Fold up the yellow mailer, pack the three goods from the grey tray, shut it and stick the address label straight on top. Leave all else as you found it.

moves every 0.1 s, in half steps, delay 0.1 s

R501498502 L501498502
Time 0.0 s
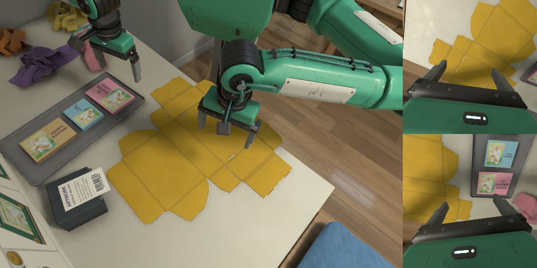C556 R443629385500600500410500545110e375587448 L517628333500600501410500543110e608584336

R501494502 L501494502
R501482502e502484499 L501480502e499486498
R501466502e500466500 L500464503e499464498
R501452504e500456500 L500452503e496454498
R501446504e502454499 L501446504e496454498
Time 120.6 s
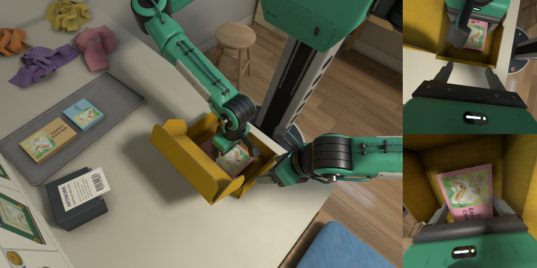C556 R523675345500600500427500432103e467597416 L550655324470591530572501569080e648564292

hold
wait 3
R500470503
R500420503
R494390512
R484392529e468440520
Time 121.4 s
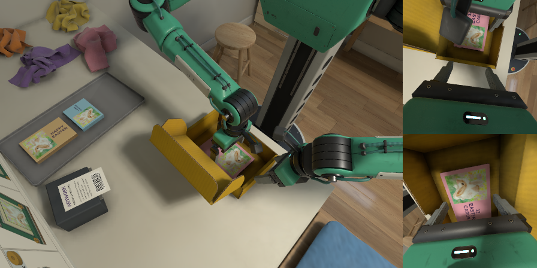C556 R523667345500600500427500432110e466594416 L550655324470591530572501569080e648564292

R468422555e457452543
R450460585e443472575
R439488604
R435496609
R432498609
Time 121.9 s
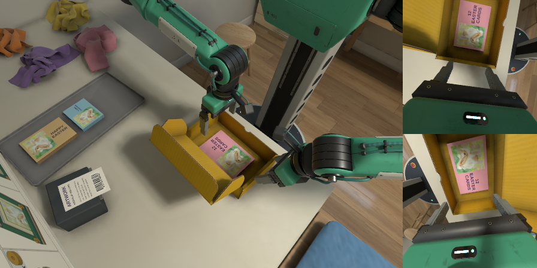C556 R511649365500600500427500432110e449583438 L550655324470591530572501569080e648564292

R431498603500504500500
R417500580497512500500e465490620
R397502541493524500500e476488605
R383504507490536500500e487494582
R380504482487540499500e494502561
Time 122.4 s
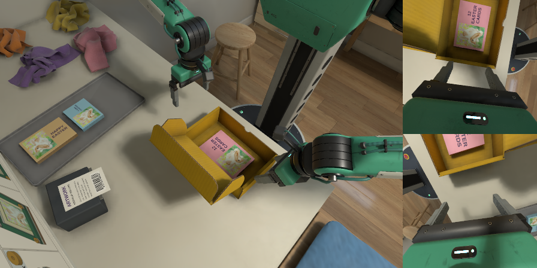C556 R487649384500600495418497442110e441581468 L550655324470591530572501569080e648564292

R379504470486544500500e497504544
R379504468486544500500e499506530
R379504468486544500500e499504520
R378504469486544500500
R379502468484542502500
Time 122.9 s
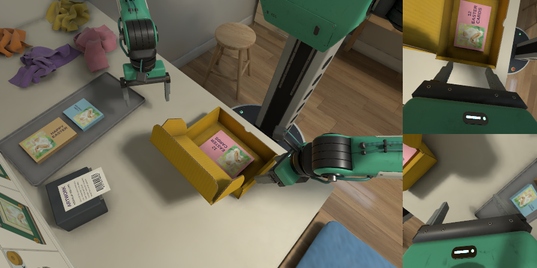C556 R456651377497599484403493477110e440581476 L550655324470591530572501569080e648564292

R379502468484544502500
R377502467484544502500
R377504467486544500500e502506472
R379504468486544500500
R379502468484544502500
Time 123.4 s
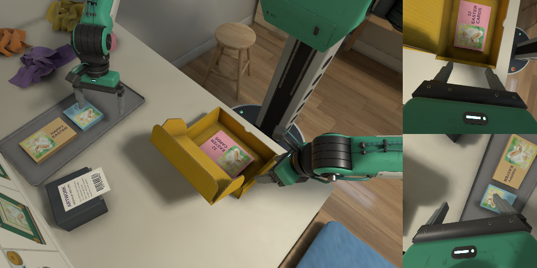C556 R419652368487596473403494523110e441584472 L550655324470591530572501569080e648564292

R377502467484544502500
R379502468484544502500
R394518472487538502500e515518431
R418544477490530502500e519526430
R451546486494520502500e520528445
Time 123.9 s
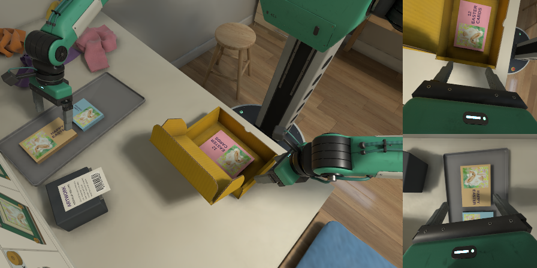C556 R389655360477592468417499556110e443588461 L550655324470591530572501569080e648564292

R482524495e513520469
R499504498498502501500e506504488
R503498500
hold
hold
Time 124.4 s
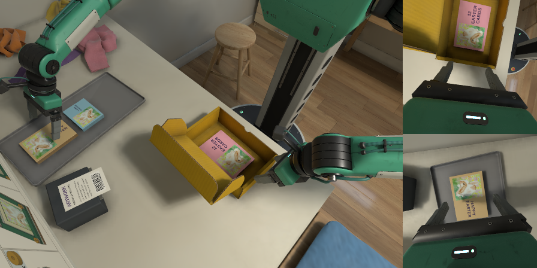C556 R382661359473591468423500564110e445591454 L550655324470591530572501569080e648564292

hold
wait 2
R504496502
hold
R503498500
hold
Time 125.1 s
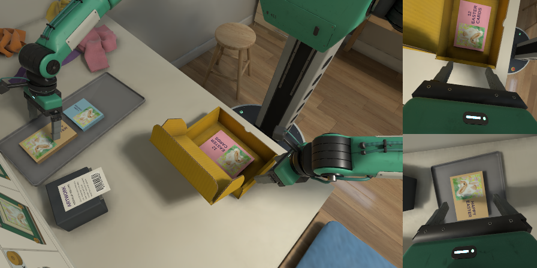C556 R383661358473591468423500564110e445591454 L550655324470591530572501569080e648564292

hold
R503528500498500501500
R504556499
R504552499
R502530499
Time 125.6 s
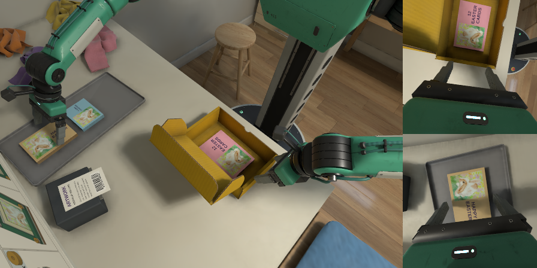C556 R383670358473591467423500564110e447596452 L550655324470591530572501569080e648564292

R503520500
R502518503
R502508503
hold
R501500502
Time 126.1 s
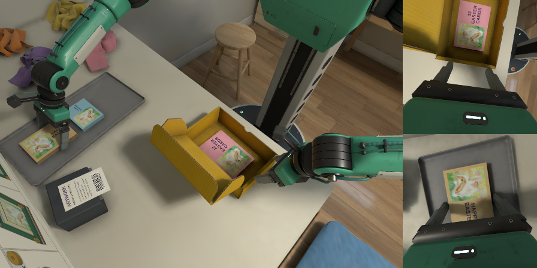C556 R383674358473591467423500564110e448598451 L550655324470591530572501569080e648564292

hold
hold
R501500502500500500460
R501500502500500500460
R501500502499500498460
R501500502499500498490
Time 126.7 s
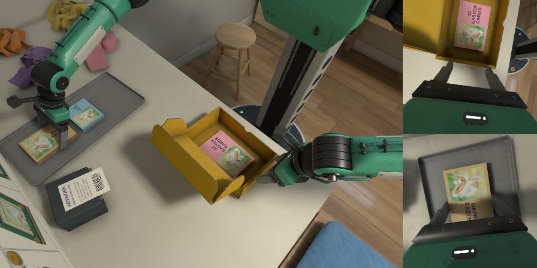C556 R383674358473591468423499564099e448598450 L550655324470591530572501569080e648564292

R504500502500500500490
R504500502500500500490
R501498502
R501492502
R502480503
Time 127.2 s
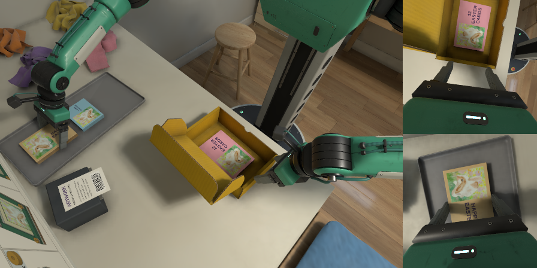C556 R383674358472591468423499564099e448598450 L550655324470591530572501569080e648564292

R502464503
R501464502
R501480502
hold
hold
